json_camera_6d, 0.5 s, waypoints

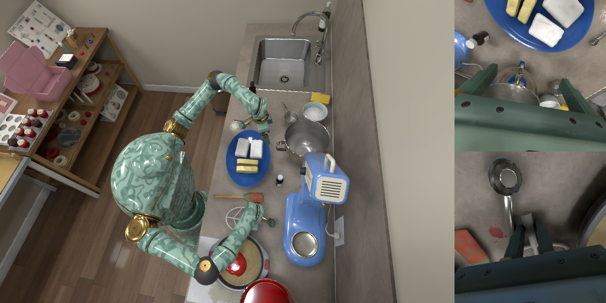R 137 349 1169, 13 46 88, -20 88 -43, 22. L 177 -93 1122, 28 42 86, -16 -87 47, 110. Base. Camera 2130, -12 -46 -88
{"right": {"position": [0.137, 0.349, 1.169], "rotation": [0.971, 0.117, -0.210, -0.199, 0.881, -0.430], "gripper": 0.022}, "left": {"position": [0.177, -0.093, 1.122], "rotation": [-0.946, 0.271, 0.178, -0.159, -0.866, 0.475], "gripper": 0.110}, "base": [0.000, 0.000, 0.000]}

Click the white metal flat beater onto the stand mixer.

{"right": {"position": [0.137, 0.349, 1.169], "rotation": [0.971, 0.117, -0.210, -0.199, 0.881, -0.429], "gripper": 0.000}, "left": {"position": [0.177, -0.093, 1.122], "rotation": [-0.946, 0.271, 0.178, -0.159, -0.866, 0.475], "gripper": 0.110}, "base": [0.000, 0.000, 0.000]}
